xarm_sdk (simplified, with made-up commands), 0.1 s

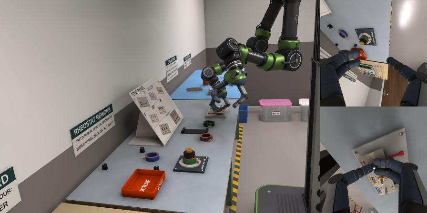R 440 32 32, 0 -1 -100, 96 -27 0, 0, tips 0 -9 128, 12 9 131, -12 8 130. L 345 557 230, 31 39 -87, -94 24 -23, 56, tips 0 37 134, 12 -36 136, -12 -36 136. Base. Camera 213 1723 572, 32 -91 -28, -95 -31 -9
right.set_servo_cartesian([439.9, 31.7, 32.0, 179.8, 0.5, 74.5])
right.set_gripper_position(0)
right.move_thumb(0.0, -8.7, 128.3)
right.move_index(11.5, 8.7, 131.3)
right.move_middle(-11.5, 7.9, 129.9)
left.set_servo_cartesian([344.6, 556.7, 229.9, -165.2, 26.2, -97.7])
left.set_gripper_position(376)
left.move_thumb(0.0, 36.9, 134.4)
left.move_index(11.5, -35.8, 135.6)
left.move_middle(-11.5, -36.1, 136.2)
base.move(0.0, 0.0, 0.0)

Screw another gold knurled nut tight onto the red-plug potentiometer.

right.set_servo_cartesian([441.0, 34.8, 30.4, 179.9, 0.0, 37.5])
right.move_thumb(0.0, -5.4, 126.7)
right.move_index(11.5, 4.3, 128.4)
right.move_middle(-11.5, 6.4, 129.9)
left.set_servo_cartesian([344.9, 556.9, 229.7, -165.2, 26.2, -97.7])
left.set_gripper_position(371)
left.move_thumb(0.0, 36.3, 134.3)
left.move_index(11.5, -35.7, 135.7)
left.move_middle(-11.5, -36.0, 136.2)
base.move(-0.2, -0.1, 0.0)
